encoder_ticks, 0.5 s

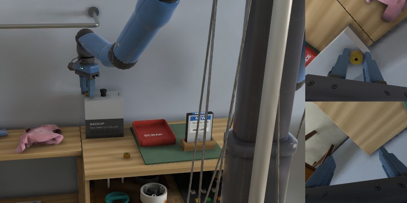R joints 7 19 90 0 -103 23, 568 -277 205, 10 -1 -99, 50 87 4, 94. L joints 22 38 56 0 -94 -73, 608 432 184, 0 0 -100, 77 63 0, 32. Torso joints 782. Base. Camera -1076 430 813, 92 -14 -37, -14 -99 3
2130,2270,3070,2050,873,2307,94,2302,2478,2687,2051,979,1217,32,782,0,0,2048

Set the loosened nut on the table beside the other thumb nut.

2130,2269,3071,2050,872,2307,94,2302,2474,2692,2051,979,1492,12,782,0,0,2048
